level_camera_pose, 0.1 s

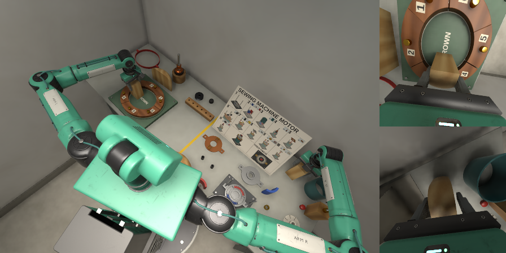R 608 929 265, 0 100 0, 54 0 -84, 69. L -295 910 760, 0 100 0, -70 0 -71, 53. Base. Camera 1015, 4 88 47, 100 -4 0
R652732316500600500554500416069 L426727440500600500430500429053 B500500500

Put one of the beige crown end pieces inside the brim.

R652732316500600500554500416029 L426727440500600500430500429065
